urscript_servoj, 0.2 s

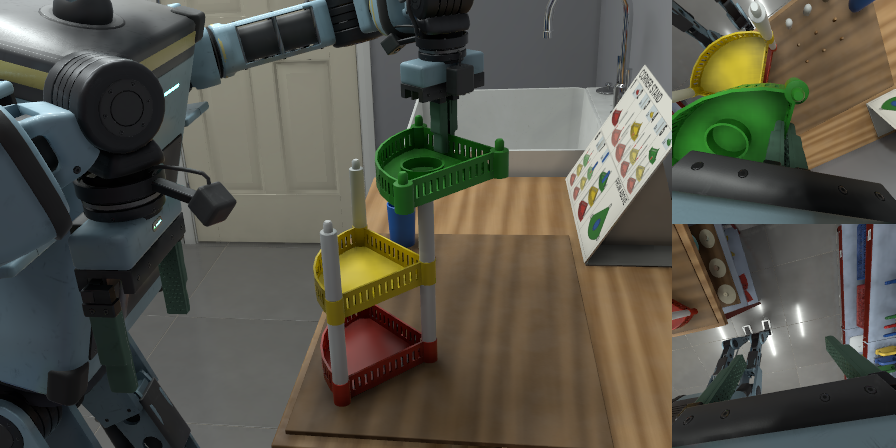R joints 113 89 -70 138 -70 107 -128, 268 -373 327, 0 0 -100, 0 -100 0, 110. L joints 114 31 -81 94 -83 102 19, 492 143 325, 1 0 -100, 71 71 1, 3. Torso joints 478. Base. Camera 551 -901 676, -19 89 -41, 98 18 -7
servoj([1.9702, 1.5576, -1.2182, 2.4068, -1.2143, 1.8717, -2.2372]) # right
rq_move(0) # right
servoj([1.9951, 0.5427, -1.4195, 1.6364, -1.4460, 1.7827, 0.3274]) # left
rq_move(249) # left
set_torso([0.478])
set_base([0.000, 0.000, 0.0000])

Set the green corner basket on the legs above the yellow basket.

servoj([1.9836, 0.6306, -1.3923, 1.8679, -1.3944, 1.7801, 0.4784]) # left
rq_move(255) # left
